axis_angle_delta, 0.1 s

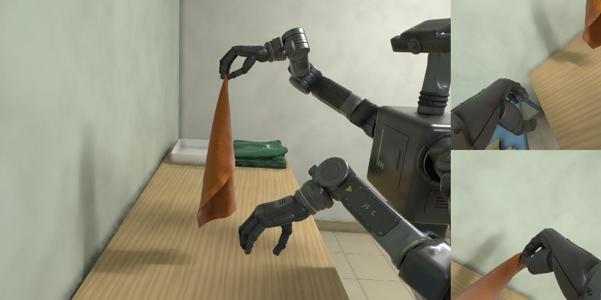R 525 -138 593, 55 1 -84, 84 0 55, 0, tips 15 48 121, 16 60 125, 4 57 124, -12 53 122, -28 56 109. L 415 232 262, 17 0 -99, -99 0 -17, 50, tips 15 -14 124, 21 -79 125, 4 -80 125, -13 -80 122, -28 -82 110. Base. Camera 485 888 678, 3 -96 -29, -100 -5 5

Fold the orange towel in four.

right position: -0.3 -0.2 0.9; rotation: -0.36 -0.93 -0.11 0.5; thumb: 0.5 2.6 -1.5; index: 0.3 -2.2 -0.9; middle: 0.0 -0.8 -0.4; ring: 0.0 0.0 0.0; little: 0.0 0.0 0.0
left position: -0.1 0.0 0.0; gripper: 5.0; thumb: 0.0 0.0 0.0; index: 0.0 0.0 0.0; middle: 0.0 0.0 0.0; ring: 0.0 0.0 0.0; little: 0.0 0.0 0.0
